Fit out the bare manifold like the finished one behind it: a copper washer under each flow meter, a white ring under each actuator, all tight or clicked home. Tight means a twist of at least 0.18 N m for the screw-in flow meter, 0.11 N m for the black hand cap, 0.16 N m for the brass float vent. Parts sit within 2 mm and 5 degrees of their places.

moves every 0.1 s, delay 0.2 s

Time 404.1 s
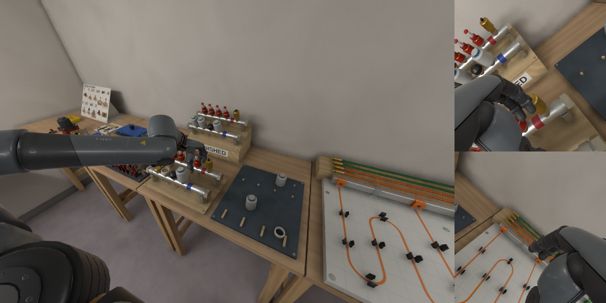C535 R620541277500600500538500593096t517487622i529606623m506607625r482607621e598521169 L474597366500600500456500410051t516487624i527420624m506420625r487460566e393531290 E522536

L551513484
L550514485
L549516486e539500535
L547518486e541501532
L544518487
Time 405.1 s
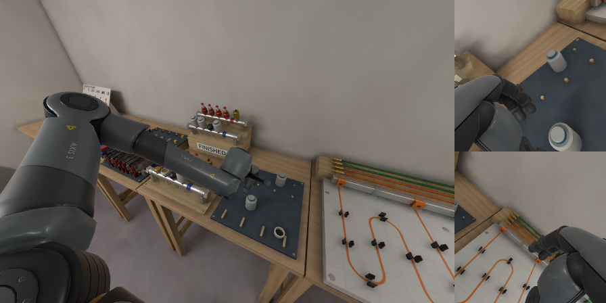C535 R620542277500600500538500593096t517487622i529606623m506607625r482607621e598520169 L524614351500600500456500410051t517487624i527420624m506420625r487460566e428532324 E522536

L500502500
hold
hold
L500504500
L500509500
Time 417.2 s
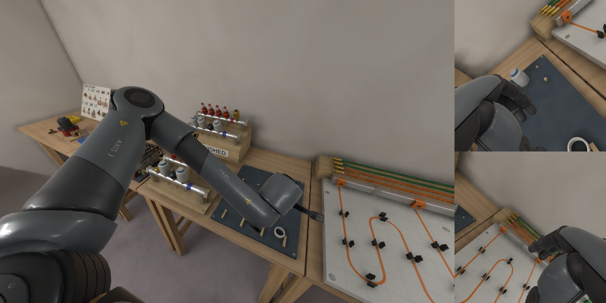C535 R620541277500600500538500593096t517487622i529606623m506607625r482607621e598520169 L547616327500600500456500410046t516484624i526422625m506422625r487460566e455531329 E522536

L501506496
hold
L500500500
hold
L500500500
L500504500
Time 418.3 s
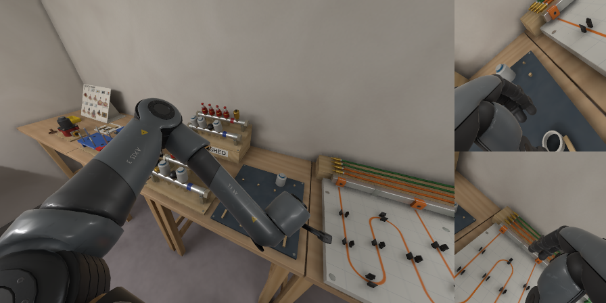C535 R620541277500600500538500593096t517487622i529606623m506607625r482607621e598520169 L550625321500600500456500410046t516484624i526422625m506422625r487460566e462537330 E522536

L500522500e506514501
L499519500e504512501
L499515500
L500511500
hold
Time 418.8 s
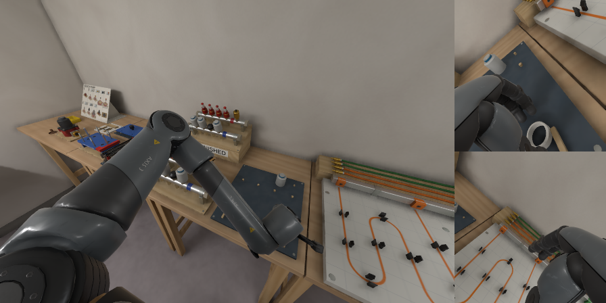C535 R620542277500600500538500593096t517487622i529606623m506607625r482607621e598521169 L550637321500600500456500410046t516484624i526422625m506422625r487460566e465544330 E522536

L500501500
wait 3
Lt500498500i500503500m500503500
Lt500495500i500505500m500505500
Lm500505500
Lt500496500i500505500m500505500
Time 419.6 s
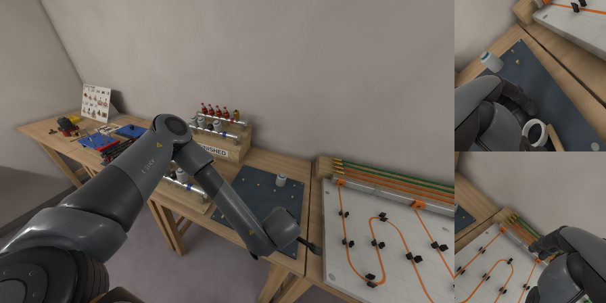C535 R620542277500600500538500593096t517487622i529606623m506607625r482607621e598520169 L550639321500600500456500410043t517483624i526423625m506424625r487460566e466546331 E522536

Lt500496500i500504500m500505500
Lt500496500i500505500m500505500
Lt500499500i500505500m500505500
Li500499500m500501500
Lt501493499i500501500m500502499
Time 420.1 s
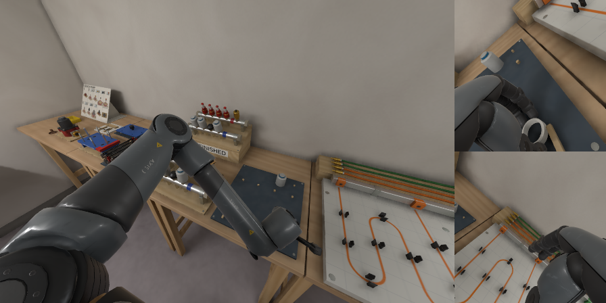C535 R620542277500600500538500593096t517487622i529606623m506607625r482607621e598520169 L550639321500600500456500410032t516479624i526430625m506430625r487460566e466546331 E522536

Lt501487497i500503499m500504498r500500497
Lt501484496i499507498m500507497
Lt501486497r500500497
Lt501486497i499508498m500508497r500500497
Lm500508498r500500497
L499496500r500500497
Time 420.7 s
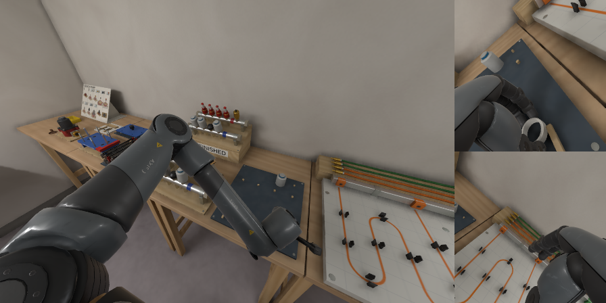C535 R620542277500600500538500593096t517487622i529606623m506607625r482607621e598520169 L550639321500600500456500410030t516477623i526430624m506431624r487460563e466546331 E522536

L499490500
L496484504r500499497
L489479510
L481476517e472479499
L473475523t502486497r500499499e465477496
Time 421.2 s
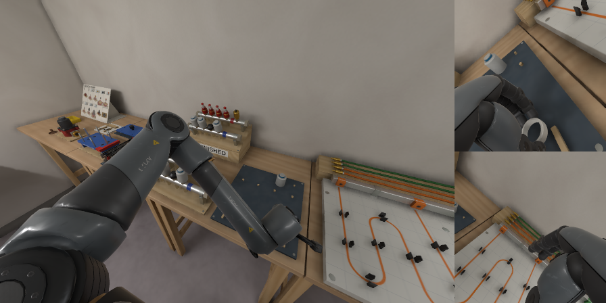C535 R620542277500600500538500593096t517487622i529606623m506607625r482607621e598520169 L549635322500600500456500410030t516477623i526431624m506431625r487459559e463543331 E522536

L467475527e455480494
L463476529e451481490
L460477530e451482485
L459478529e451485481
L459479527e452489478
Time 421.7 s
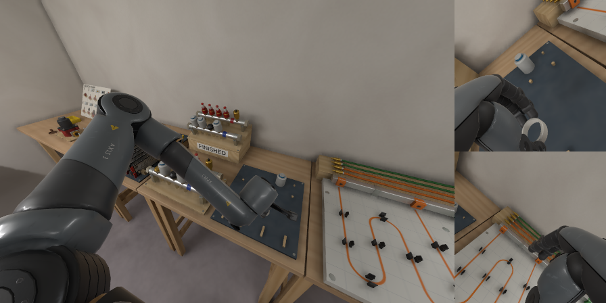C535 R620541277500600500538500593096t517487622i529606623m506607625r482607621e598520169 L534621335500600500456500410030t517477623i526431624m506431625r487458557e442532328 E522536

L458480527e455493476
L457481527e457494473
L455482526e460497470
L455483525e463500469
L455484525e466502469
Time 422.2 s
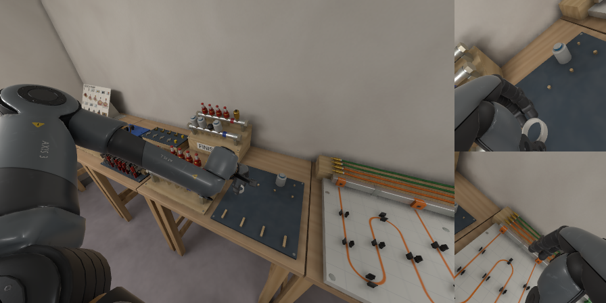C535 R620541277500600500538500593096t517487622i529606623m506607625r482607621e598521169 L511610350500600500456500410030t517477623i526431624m506431625r487458557e416527315 E522536

L455485524e471503470
L453485523e474505470
L452486522
L452488521
L452488520500500500500
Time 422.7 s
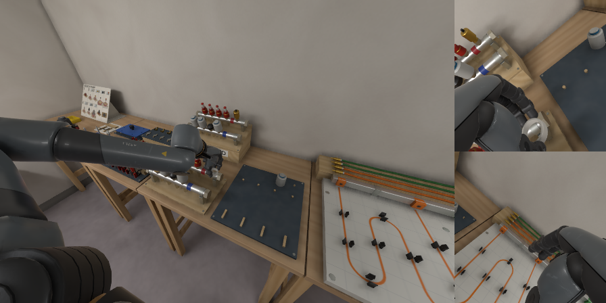C535 R620541277500600500538500593096t517487622i529606623m506607625r482607621e598520169 L486601364500600500456500410030t517477623i526431624m506431625r487458557e398528298 E522536

L450489520
L450491519
L450493517
L449495516
L449497515e494508488
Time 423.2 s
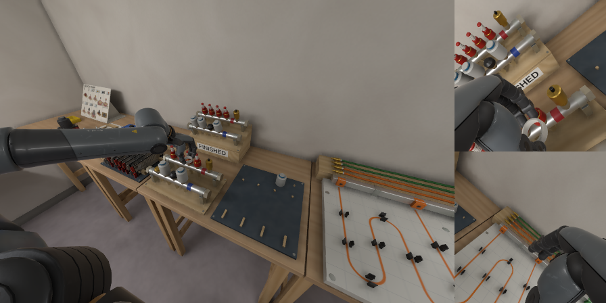C535 R620541277500600500538500593096t517487622i529606623m506607625r482607621e598520169 L458595375501600500456500410030t517477623i526431624m506431625r487458557e390532284 E522536

L448501514
R500500500 L450507512
L455515509
L467521506
L481526503
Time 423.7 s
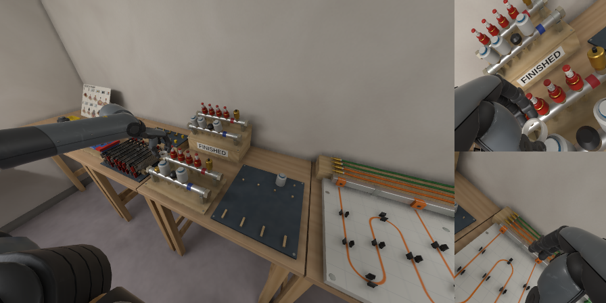C535 R620541277500600500538500593096t517487622i529606623m506607625r482607621e598520169 L430595383501600500456500410030t517477623i526431624m506431625r487458557e387535278 E522536

L492529501
L498526500
L500521500
L500514499
hold
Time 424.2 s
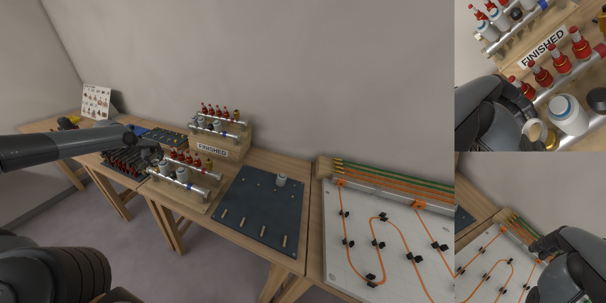C535 R620541277500600500538500593096t517487622i529606623m506607625r482607621e598520169 L420608385500600500456500410030t517477623i526431624m506431625r487458557e388535280 E522536

L500500500
hold
hold
L500501500
L501503500
L501504499
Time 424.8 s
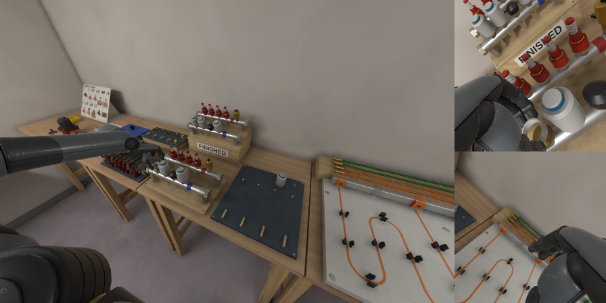C535 R620541277500600500538500593096t517487622i529606623m506607625r482607621e598520169 L420612385500600500456500410030t517477623i526431624m506431625r487458557e388534281 E522536

L501505499
L500505500
L500505500
L500504500
L500504500
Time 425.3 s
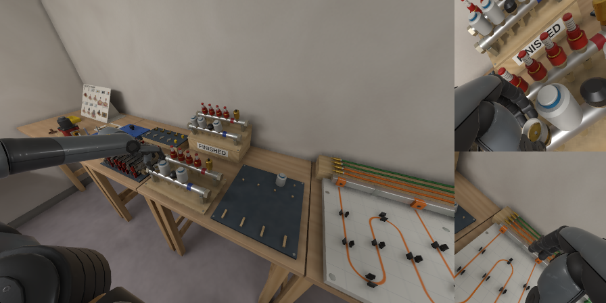C535 R620541277500600500538500593096t517487622i529606623m506607625r482607621e598520169 L420614384500600500456500410030t517477623i526431624m506431625r487458557e388534282 E522536

L500504500
L500502500
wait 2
L500501500t500493499i500503500m500504499
Lt500499500i500500501m500501500
Lt500501500i500499500m500499500
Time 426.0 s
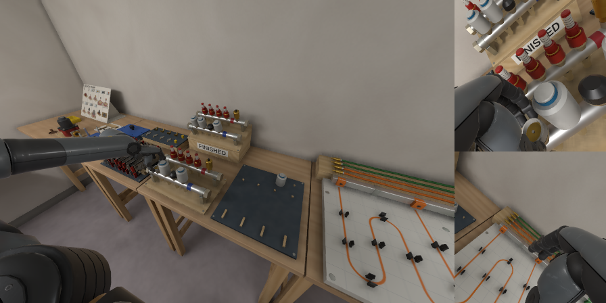C535 R620541277500600500538500593096t517487622i529606623m506607625r482607621e598520169 L420616385500600500456500410031t517478623i526430625m506431625r487458557e389534283 E522536

L500501500t500501500i500498500m500498500
Lt500502500m500498500
Li500498500m500498500
Li500499500
Lt501500500m500498500r500501502
L500498500t500501500i500498500m500497500r500501505
L500492500t500507500i501492500m500492500r500501505
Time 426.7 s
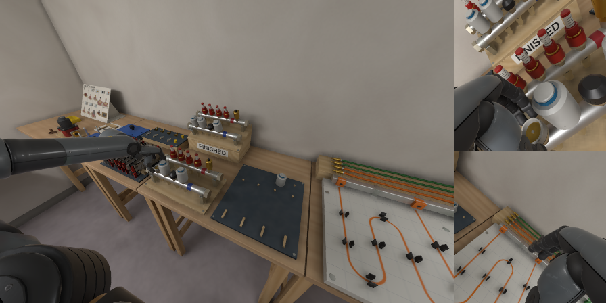C535 R620541277500600500538500593096t517487622i529606623m506607625r482607621e598520169 L420616384500600500456500410036t516480624i526428625m506428625r487458557e389534283 E522536

L500485500r500501506
L502478499t500505500r500501505
L506471500
L514470500
L526472500r500500501
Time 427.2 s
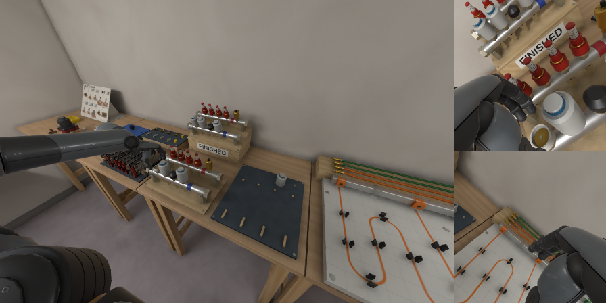C535 R620541277500600500538500593096t517487622i529606623m506607625r482607621e599520169 L421608384500600500456500410050t517487624i527420625m506420625r487460565e388534281 E522536

L539478500
L549483500
L553490500
L554494500
L555498499
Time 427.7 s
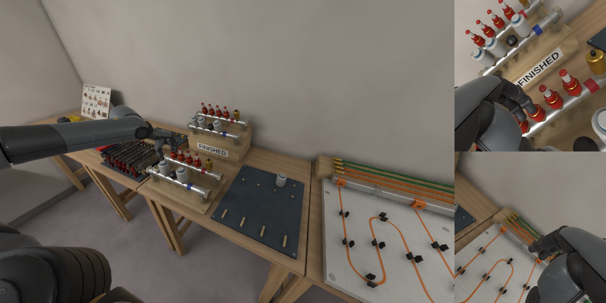C535 R620541277500600500538500593096t517487622i529606623m506607625r482607621e598520169 L440595384500600500456500410051t517487624i527420625m506420625r487460567e389533282 E522536

L555501499
L555503500
L555504500
L554506499
L555506499e528494530
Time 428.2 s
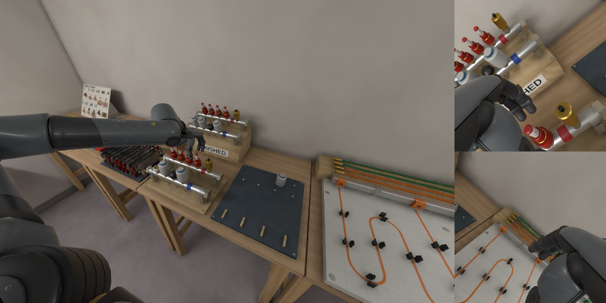C535 R620541277500600500538500593096t517487622i529606623m506607625r482607621e598520169 L471595384500600500456500410051t517487624i527420625m506420625r487460567e397529296 E522536

L554507500e532495530
L554508500e533498528
L553509499e536501527
L554509499501500500500e538502525
L553510499e541504523
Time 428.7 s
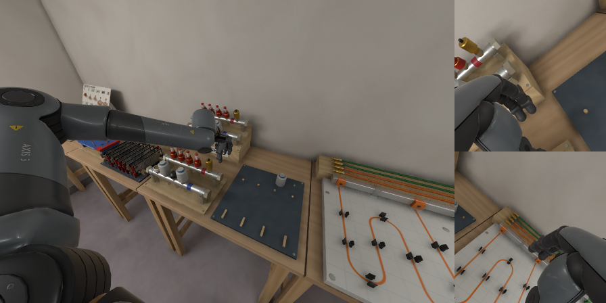C535 R620541277500600500538500593096t517487622i529606623m506607625r482607621e598520169 L501600384500600500456500410051t517487624i527420625m506420625r487460567e414527313 E522536

L553511499e543504520
L554511499
L554512499
L553513500
L552513500e548513508
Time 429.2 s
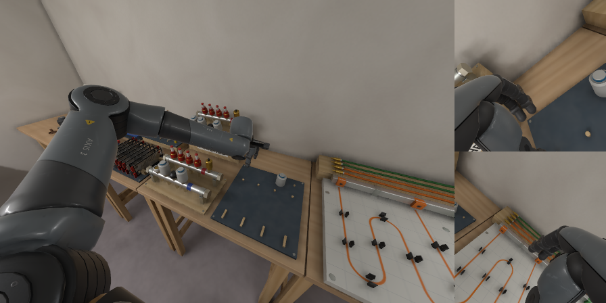C535 R620541277500600500538500593096t517487622i529606623m506607625r482607621e598520169 L531606383499600500456500410051t517487624i527420625m506420625r487460567e437529326 E522536

L550514499e547514504
L548514499e546516501
L540513500e539515498
L532511500e531513496
L522510500
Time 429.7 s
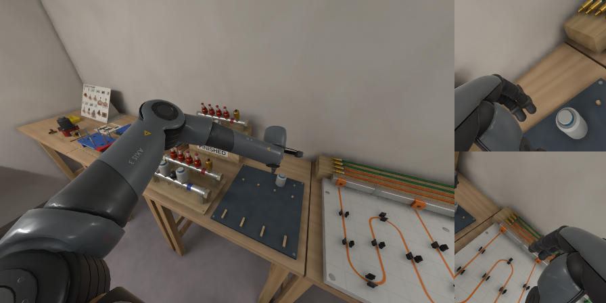C535 R620542277500600500538500593096t517487622i529606623m506607625r482607621e598521169 L559613383499600500456500410051t517487624i527420625m506420625r487460567e464538330 E522536

L514507501
L506504501
hold
hold
hold
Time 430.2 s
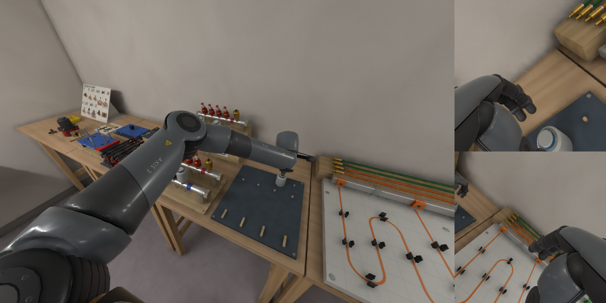C535 R620542277500600500538500593096t517487622i529606623m506607625r482607621e598520169 L568618383500600500456500410051t517487624i527420625m506420625r487460567e476543328 E522536

hold
hold
L500504500
L500509500
L500515499
L500518499
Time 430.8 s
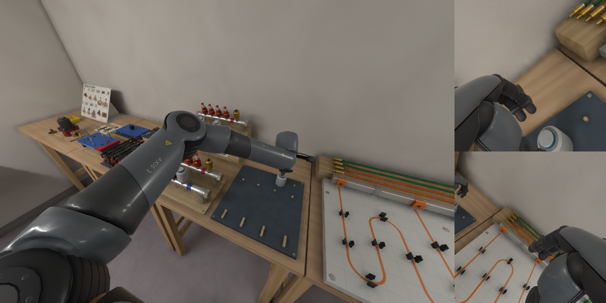C535 R620541277500600500538500593096t517487622i529606623m506607625r482607621e598520169 L568618383500600500456500410051t517487624i527420625m506420625r487460567e475543328 E522536

L501520500
L500520500
L500516500
L500511500
L500505500e502499499
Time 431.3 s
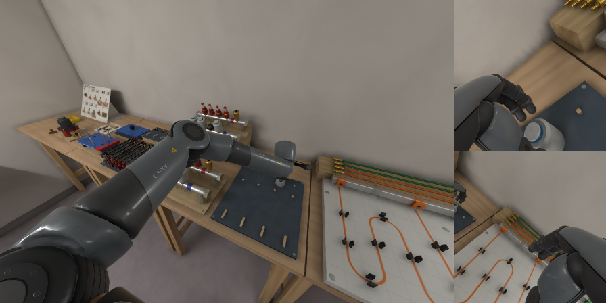C535 R620541277500600500538500593096t517487622i529606623m506607625r482607621e598520169 L568628383500600500456500410051t517487624i527420625m506420625r487460567e477549328 E522536

hold
hold
hold
L499500500t500497500i500503500m500503500
Lt500495500i500505500m500505500
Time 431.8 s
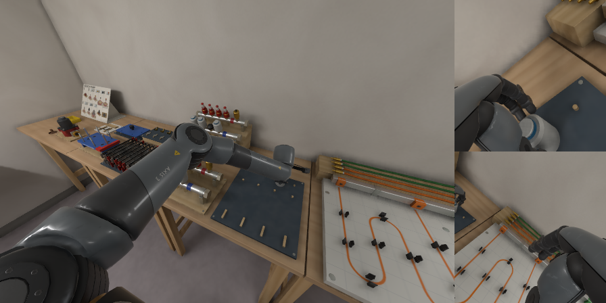C535 R620541277500600500538500593096t517487622i529606623m506607625r482607621e598520169 L568631383500600500456500410051t517487624i527420625m506420625r487460567e478550328 E522536

Lt500495500m500505500
L500500500t500495500i500505500m500505500
Lt500496500i500505500m500505500
Lt500496500i500505500m500505500
Lt500497500i500502500m500502500
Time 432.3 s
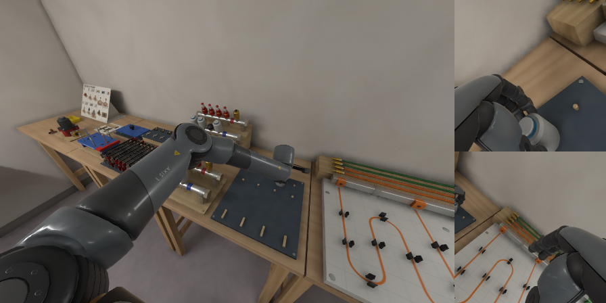C535 R620541277500600500538500593096t517487622i529606623m506607625r482607621e598520169 L568631383500600500456500410040t517482624i526426625m506426625r487460567e478550328 E522536

Lt501489498i500504499m500504498r500500498
Lt502480496i499508498m500508497r500500497
Lt502478495i499510498m500509497
L500499500t502478495i499511498m500511497r500500497
L500493500r500500497
L498485500i499512498r500500497
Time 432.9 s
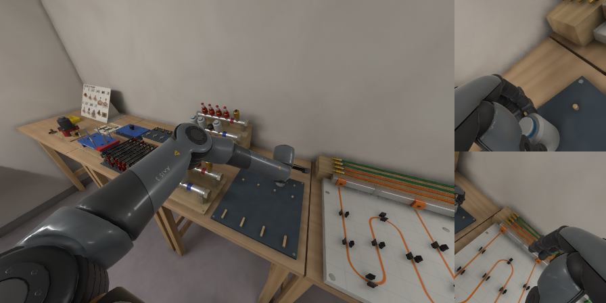C535 R620541277500600500538500593096t517487622i529606623m506607625r482607621e598520169 L568631383500600500456500410036t517480623i526427625m506428625r487460564e478550328 E522536

L491478500r500500497
L483473500
L472469501r500499497
L462470500e461473503
L455471501e455473500
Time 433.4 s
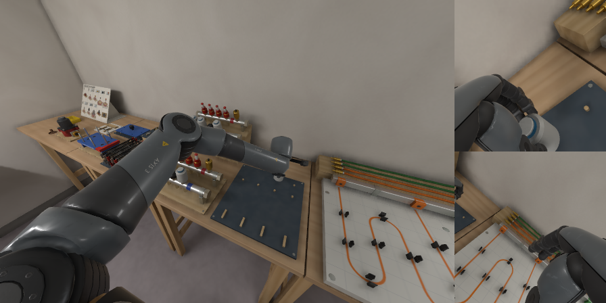C535 R620542277500600500538500593096t517487622i529606623m506607625r482607621e598521169 L563621383500600501456501410036t517480623i526428625m506428625r487460559e472545329 E522536

L452473501r500499499e453477497
L450475500e452479493
L450477500e453483490
L449479501499500500500e453485486
L448480501
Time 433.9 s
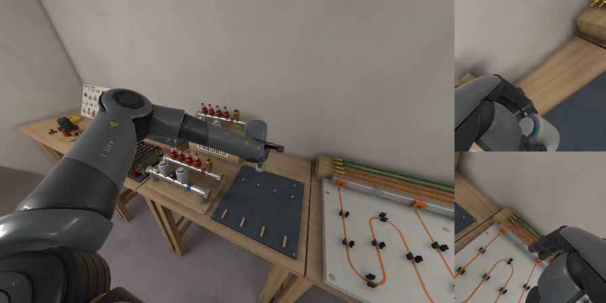C535 R620542277500600500538500593096t517487622i529606623m506607625r482607621e598520169 L537606383500600501456501410036t517480623i526428625m506428625r487458557e448531328 E522536

L447482500
L447482501
L447483501
L447485501
L447486501e465497472
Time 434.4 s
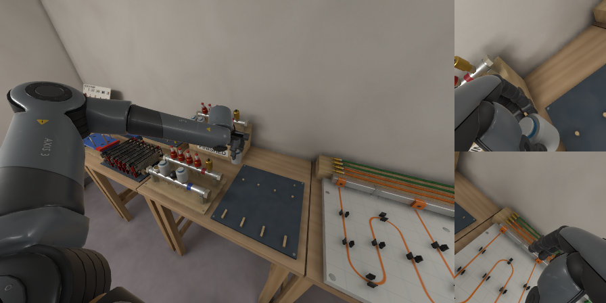C535 R620541277500600500538500593096t517487622i529606623m506607625r482607621e598521169 L509595384501600501456501410036t517480623i526428625m506428625r487458557e422526319 E522536

L446486501
L446487500
L446489500
L446490501
L445491501
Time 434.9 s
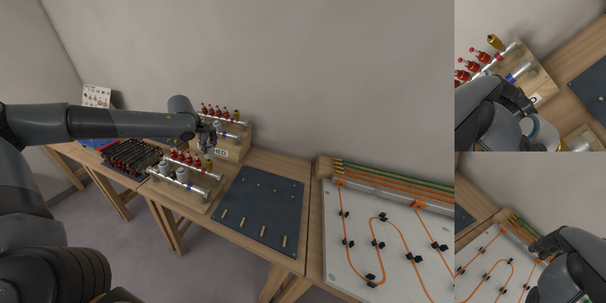C535 R620542277500600500538500593096t517487622i529606623m506607625r482607621e598520169 L479588384501600501456501410036t517480623i526428625m506428625r487458557e403526303 E522536

L445492501
L445494501
L445497500
L445501500
L446506501e491510482
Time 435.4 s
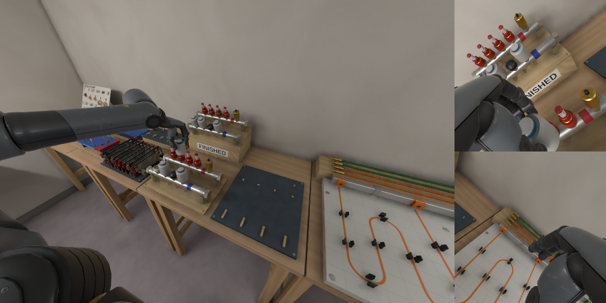C535 R620542277500600500538500593096t517487622i529606623m506607625r482607621e598520169 L449584384501600501456501410036t517480623i526428625m506428625r487458557e391530287 E522536

L449511501e494508487
L460518500e496505491
L472525500
L486528500
L494530500
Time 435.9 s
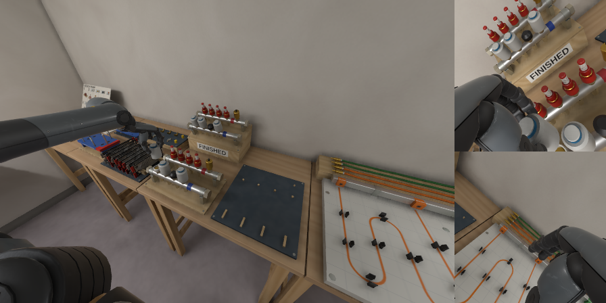C535 R620541277500600500538500593096t517487622i529606623m506607625r482607621e599521169 L423591384501600500456500410036t517480623i526428625m506428625r487458557e387534277 E522536

L499524500
L500517500
L500509499
hold
hold
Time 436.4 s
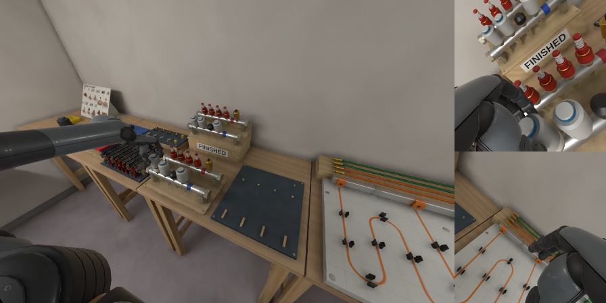C535 R620542277500600500538500593096t517487622i529606623m506607625r482607621e598520169 L420604384500600500456500410036t517480623i526428625m506428625r487458557e387534279 E522536

L501499500
L501500500t502473493i499514497m500513496r500499500
L501504500t505457483i498523493m500521492
L501508499t507447474i498528490m500526488
L501509499t508447473i498528489
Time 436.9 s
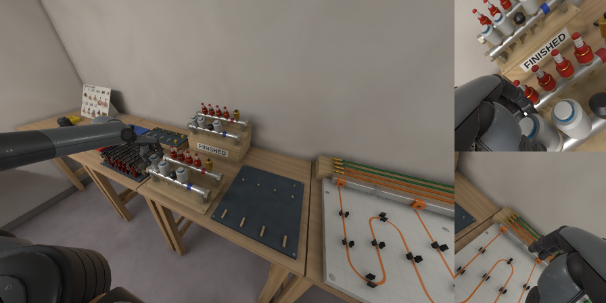C535 R620542277500600500538500593096t517487622i529606623m506607625r482607621e598520169 L420604385500600500456500410035t516480623i526428625m506429625r486458557e387534279 E522536

L500509500t508447473i498530489m500528487
L500510500m500529487
L500510500t509447472r500500499
L500514500
L499518500
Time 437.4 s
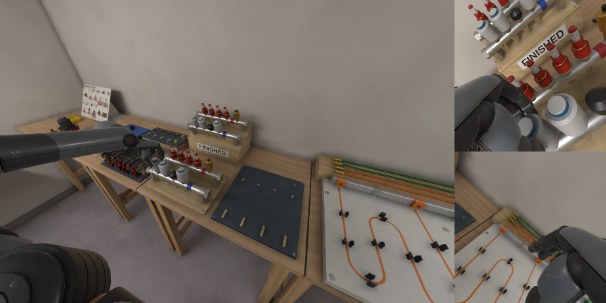C535 R620542277500600500538500593096t517487622i529606623m506607625r482607621e598521170 L420608385500600501456501410034t514479623i526429625m506429625r486457557e388534281 E522536

L499522500
L499525500
L498526500
R498500507 L498525501497501500500
R498500507
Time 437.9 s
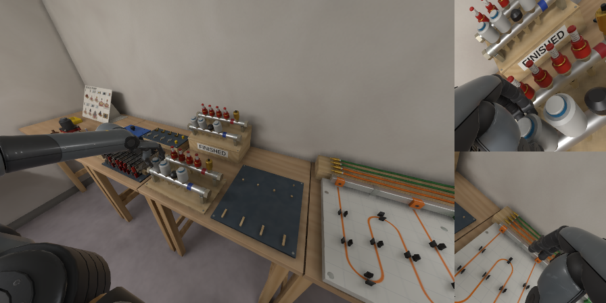C535 R620542278500600501538499593096t517487622i529606623m506607625r482607621e598521171 L420609387500600503456503410034t513479623i526429624m506429624r486457556e388534283 E522536

L498525500
hold
hold
R498500508 L497527500
L497529500
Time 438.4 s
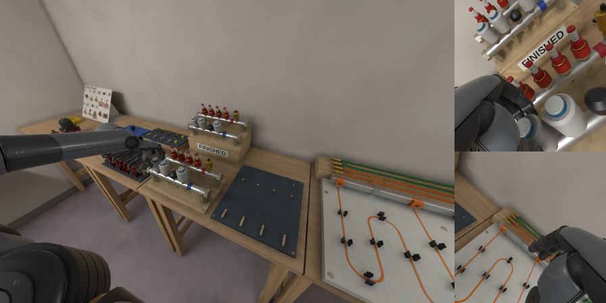C535 R620542277499600501538499593096t517487622i529606623m506607625r482607621e598521171 L420609387500600503456503410034t512480623i526430624m506429624r486457556e388534283 E522536

hold
L497529500496500500500t512445472
hold
hold
R497500509
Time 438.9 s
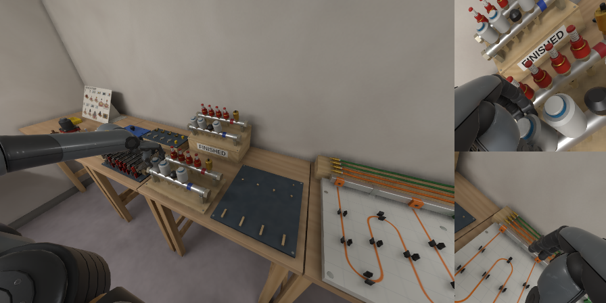C535 R620542277499600501538499593096t517487622i529606623m506607625r482607621e598521171 L420609387500600503456503410034t511480622i526431624m506430623r486457556e388534284 E522536

hold
L498526500
L498518500
L497509500
L498504500
L498500500
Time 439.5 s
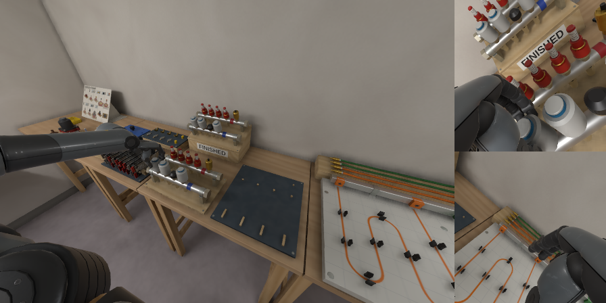C535 R620542277500600501538500593096t517487622i529606623m506607625r482607621e598521170 L420609386500600502456502410034t511480623i526431624m506430624r486457556e388534283 E522536

L499499500499500500500
L498499500
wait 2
R499500500 L499500500t506468491i499515496m500515495
L500500500t500501500i500501500m500501500
L501500500i500499500m500499500
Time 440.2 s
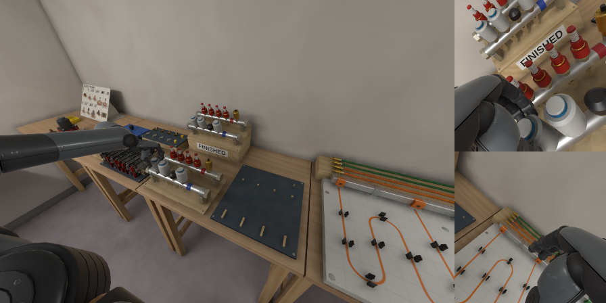C535 R620541277500600500538500593096t517487622i529606623m506607625r482607621e598520169 L420608384501600501456501410034t511480623i526430624m506430624r486457556e388534280 E522536

Lt500501500i500498500m500498500
R501501499 L501500500t500500499i500498500m500498500
Lt500501500i500498500m500498500
Lt503507500i501491500m500492500r500501504
Lt505506500m500492500r500501505
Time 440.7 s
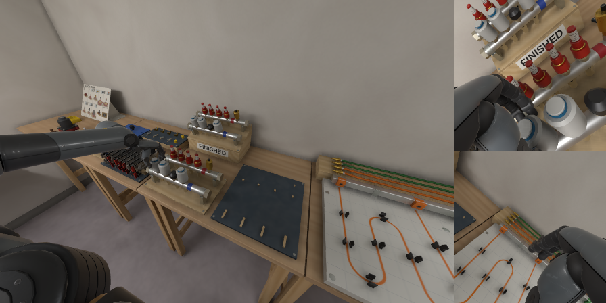C535 R620542277500600500538500593096t517487622i529606623m506607625r482607621e598520169 L421608384500600500456500410040t511484623i526428624m506427624r486457556e388534281 E522536

Lt504502500i500495500m500495500r500500506
Lt503498500i500500501m500501500r500501505
L500497500t501503500i500495500m500496500r500501505
L500491500t501504501m500495500
L500484499r500501502
